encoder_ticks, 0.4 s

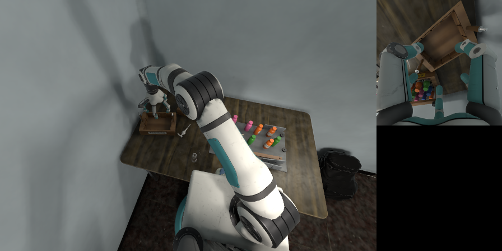R joints -47 55 67 0 57 36, 523 495 192, 0 0 -100, 98 18 0, 108, tips 0 -62 147, 59 -19 147, 36 50 147, -36 50 147, -59 -19 147. Torso joints 742. Base. Camera 9 204 923, 51 10 -86, 20 -98 0
1516,2675,2815,2048,2699,2460,108,0,-62,147,59,-19,147,36,50,147,-36,50,147,-59,-19,147,742,0,0,2048

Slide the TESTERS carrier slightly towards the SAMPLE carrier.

1514,2700,2813,2048,2676,2461,99,0,-57,147,54,-18,147,33,46,147,-33,46,147,-54,-18,147,742,0,0,2048
